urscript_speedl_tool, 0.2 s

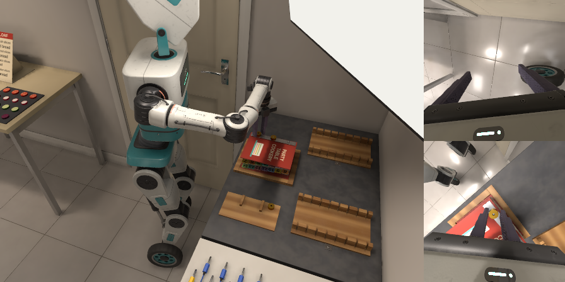R 201 943 1110, 1 100 0, 92 -1 38, 31. L -415 1467 1481, -34 94 3, 94 34 -5, 128. Base. Camera 1860, -1 67 75, 100 2 0

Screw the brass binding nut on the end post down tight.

speedl(in_tool([0.002, -0.001, 0.002, 0.03, -0.02, -2.24]), a=5) # right
rq_move(194) # right
speedl(in_tool([0.000, 0.000, 0.000, 0.00, 0.00, 0.00]), a=5) # left
rq_move(0) # left
set_base([0.000, 0.000, 0.00])
